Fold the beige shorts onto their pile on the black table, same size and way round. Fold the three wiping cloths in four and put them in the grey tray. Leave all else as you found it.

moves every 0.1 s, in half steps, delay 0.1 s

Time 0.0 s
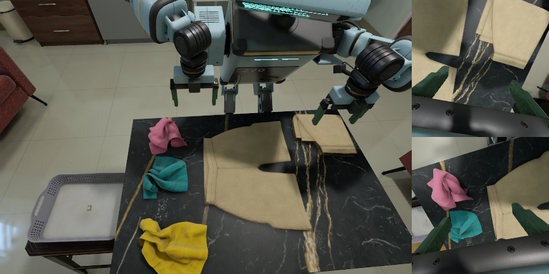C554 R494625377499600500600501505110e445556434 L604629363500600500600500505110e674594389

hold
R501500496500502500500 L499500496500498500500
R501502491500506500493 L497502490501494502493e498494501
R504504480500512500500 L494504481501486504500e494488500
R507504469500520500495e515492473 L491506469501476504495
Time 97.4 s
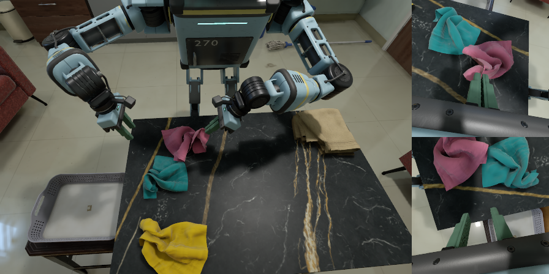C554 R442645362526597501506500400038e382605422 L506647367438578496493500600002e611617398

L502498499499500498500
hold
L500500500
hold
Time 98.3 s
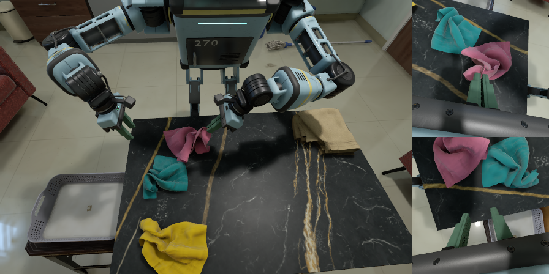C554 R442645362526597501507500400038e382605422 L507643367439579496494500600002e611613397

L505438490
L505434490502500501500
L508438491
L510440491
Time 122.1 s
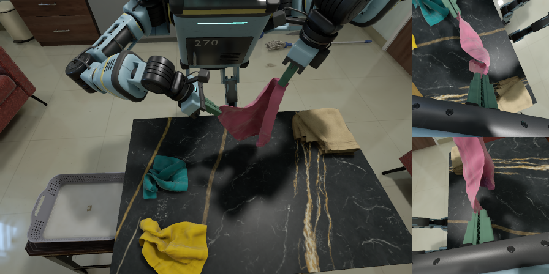C554 R513621365569572507510500400002e410606393 L554592365483598509555502583002e622548410

R486480496498502521500 L506516500498474494500e513514500
R488480495498502521500 L506516500498472494500
R488480495498504521500 L508516500498472494500
R489480497498502521500 L506518500499474498500
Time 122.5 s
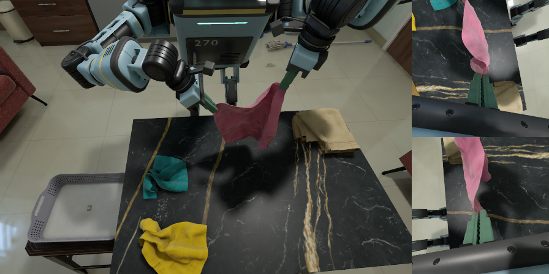C554 R510617363557582504507500400002e413598390 L555596365485599505537501593002e624549411

R488480495499500523500 L504518501501474502500
R490480495499500523500 L506520498501474504500
R490478495499500523500 L506522498501474504500
R491478497499500523500 L504522499501474504500
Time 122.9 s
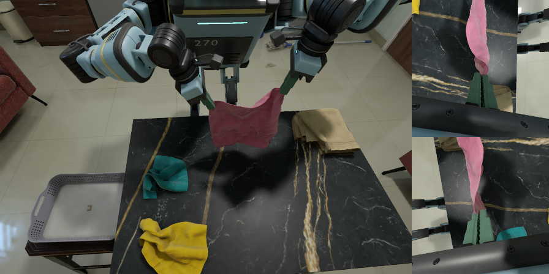C554 R508613362542591503507500400002e419590387 L557600365483599502518501598002e626551412

R491476497499500523500 L502522499502474506500
R493478496498500521500 L504522499502476506500
R494482495497500518500 L504520499501478504500
R497488497498500513500 L502514499501486502500
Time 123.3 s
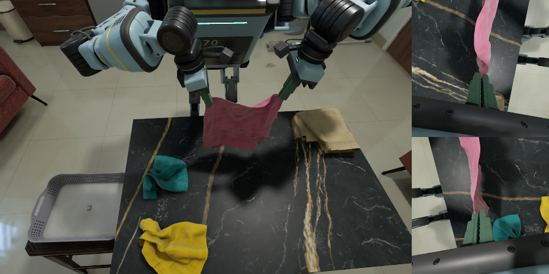C554 R506608361527596502507500400002e424583385 L557605364480598500500500600002e629553413

R498492499 L500508500501492502500
R498496499501500502500
L500502500500498500500
hold
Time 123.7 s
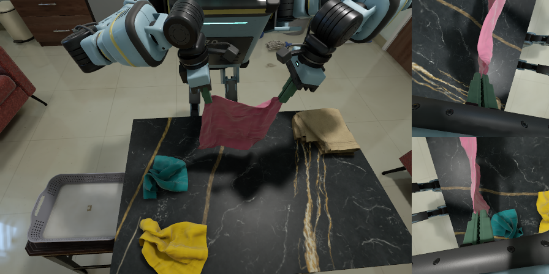C554 R505606361522597501507500400002e426581384 L557606364479598499494500600002e630553413

hold
hold
hold
hold
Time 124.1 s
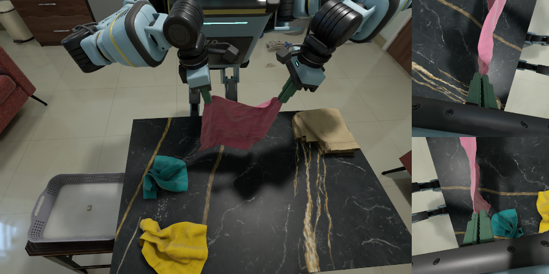C554 R505606361522597501507500400002e426581384 L557606364479598499494500600002e630553413

hold
hold
hold
hold
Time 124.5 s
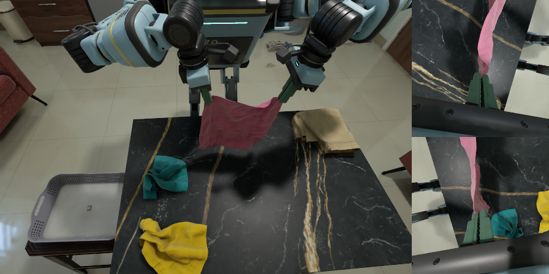C554 R505606361523597501507500400002e426581384 L557606364479598499494500600002e630553413

hold
hold
hold
hold
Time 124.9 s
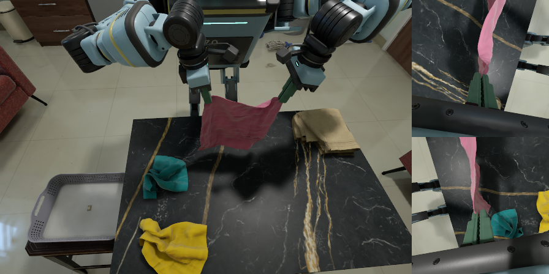C554 R505606361523597501507500400002e426581384 L557606364479598499494500600002e630553413

hold
hold
hold
hold
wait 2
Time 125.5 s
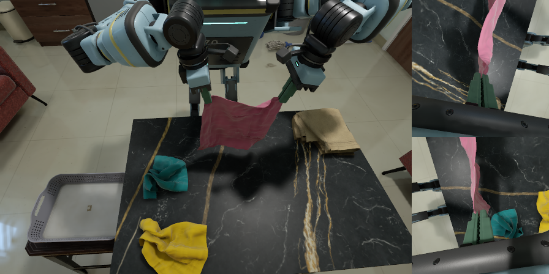C554 R505606361523597501507500400002e426581384 L557606364479598499494500600002e630553413

R502500512 L503500510
R503500524 L505500524
R506502540501500502500 L508500541
R510504553 L510502553e532512524
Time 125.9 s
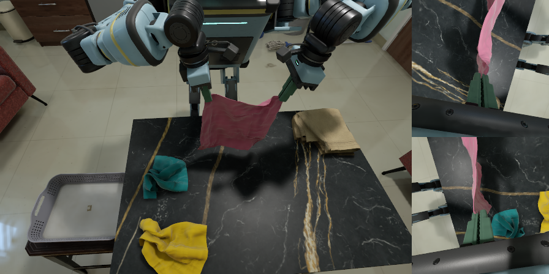C554 R506606364522597501507500400002e425581385 L558606368479598499494500600002e632553416

R510506555 L510504555e530514522
R509508550501502502500 L511508549e529520519
R508512539 L510508539e525524513
R507512531 L509510531e520520511
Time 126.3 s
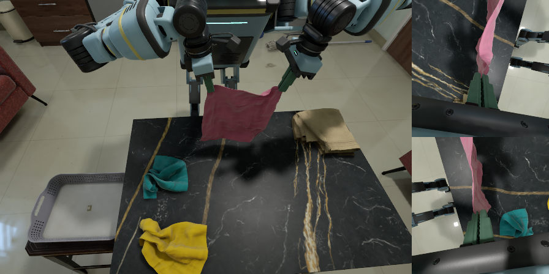C554 R508608375521598501506500400002e425581385 L560608379479598499494500600002e639558420

R504514522 L507512523
R504516513501500502500 L505512515
R501520502 L503518503
R502526493 L504524493
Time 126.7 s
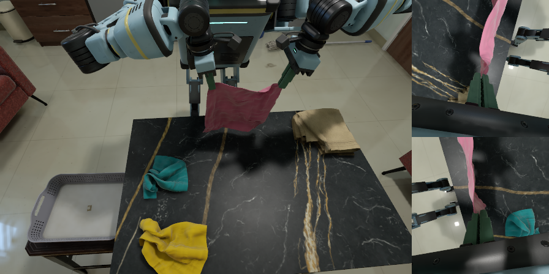C554 R509611380520598502506500400002e425583384 L562610383479598499494500600002e641560421

R501532481 L503532482
R501536475 L503536474
R500534471 L504536472502500499500
R501530470502500499500 L504530472
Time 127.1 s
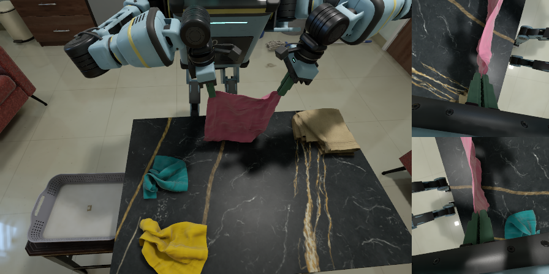C554 R509618376520598502506501400002e425587384 L563617379479598499494499600002e640563419

R503524470504500501500 L501526470504500499500
R503524470506500500500 L501524468506500500500
R502524466506500500500 L502524466506498500500
R502522466506500500500 L502524466504498501500
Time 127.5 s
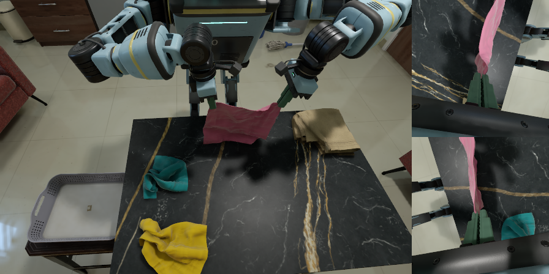C554 R509624369520598505506504400002e426591384 L563623373479598503494496600002e638566414

R502520466504500501500 L503522468504500501500e484506482
R502522466504502501500 L503522468504500501500
R502522466504502499500 L502520466504500501500
R502522466504500499500 L502522466504500499500
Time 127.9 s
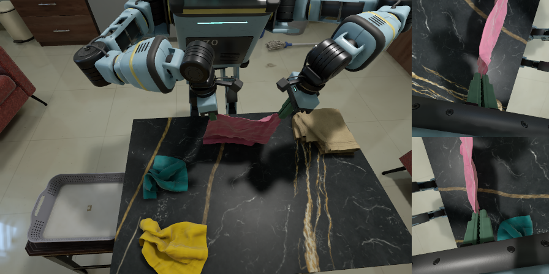C554 R510629362519598509506508401002e429593383 L564627365479597506493492599002e634568410

R503522468504500501500 L502524466504500499500
R503524468 L503522468
R502524466502500499500 L503522468502500501500
R502522466504500499500 L502522466502500501500
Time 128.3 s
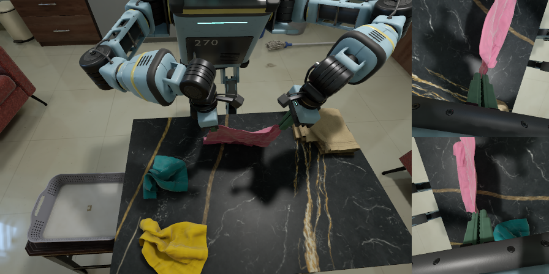C554 R510634355519597512506511401002e433595382 L564632358479597509493489599002e631571406

R502520466 L502524466504500499500
R502522466502500499500 L503522468504500499500
R505522467 L503522468
R504522465 L504522465498500501500
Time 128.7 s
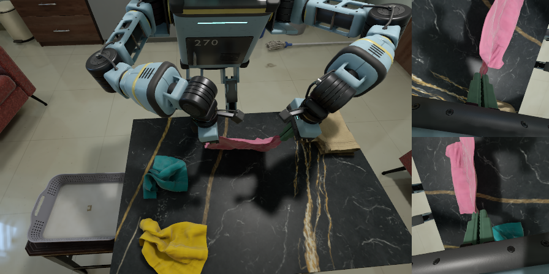C554 R511638347520597514506513401002e437597381 L564637351479597512494486599002e626575402

R502522466498500501500 L502522464
R502524466496502501500 L502522464496500499500
R502522464496502499500 L502522466496500499500e482506489
R504522463496500499500 L504522465496500499500
